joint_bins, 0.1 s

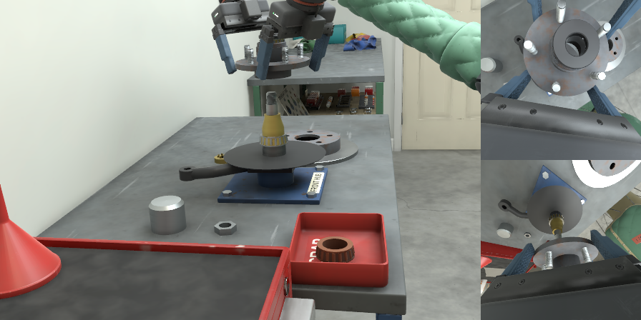R joints 132 47 -113 105 -39 81 -65, 673 -162 240, -20 37 -91, -90 -44 1, 110. L joints 131 31 -104 114 -61 61 15, 628 -68 238, 18 -37 -91, -90 -43 0, 110. Torso joints 447. Camera 826 935 373, -9 -95 -29, -99 12 -7

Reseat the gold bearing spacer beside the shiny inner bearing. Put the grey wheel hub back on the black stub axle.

127 127 128 128 127 126 128 255 127 129 127 129 127 128 127 255 128
